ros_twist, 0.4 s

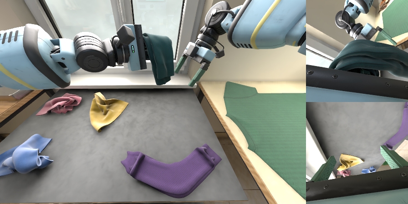R 638 -133 391, -14 41 -90, -95 -32 0, 110. L 602 -33 513, 42 -91 -5, -35 -11 -93, 4. Base. Head 0 43. Camera 242 0 609, 73 0 -68, 0 -100 0

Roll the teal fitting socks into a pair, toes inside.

right_twist: {linear: {x: 0.000, y: 0.000, z: 0.000}, angular: {x: 0.00, y: 0.00, z: 0.00}}
right_gripper: {position: 0.110}
left_twist: {linear: {x: 0.000, y: -0.006, z: -0.033}, angular: {x: -0.28, y: 0.61, z: -0.03}}
left_gripper: {position: 0.000}
cmd_vel: {linear: {x: 0.000, y: 0.000}, angular: {z: 0.000}}
head: {pan: 0.00, tilt: 0.00}
